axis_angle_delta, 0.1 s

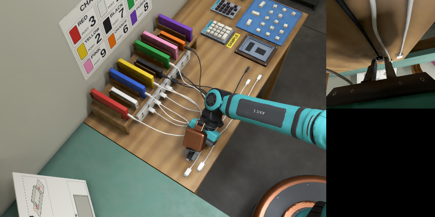R 598 61 16, 9 74 -66, -99 12 0, 22. Camera 380 472 1199, 30 -39 -87, -86 -51 -6

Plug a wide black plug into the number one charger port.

position: -0.1 0.0 0.0; gripper: 0.0
